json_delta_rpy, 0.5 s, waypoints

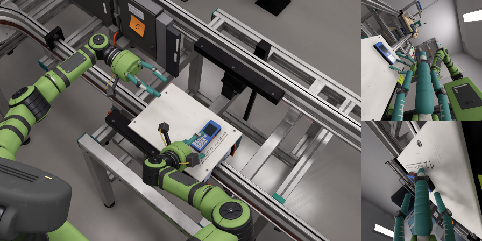R 570 -17 38, 83 -1 -56, -56 1 -83, 67. L 575 145 188, 0 -100 -1, 1 -1 100, 51. Camera 71 -316 1248, 39 28 -88, 64 -77 3

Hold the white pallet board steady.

{"right": {"position": {"x": -30.0, "y": -7.9, "z": 56.0}, "rotation": {"roll": -0.1, "pitch": 0.5, "yaw": 0.1}}, "left": {"position": {"x": -0.1, "y": 0.0, "z": -0.3}, "rotation": {"roll": 0.1, "pitch": -0.3, "yaw": 0.0}, "grip": 0.51}}
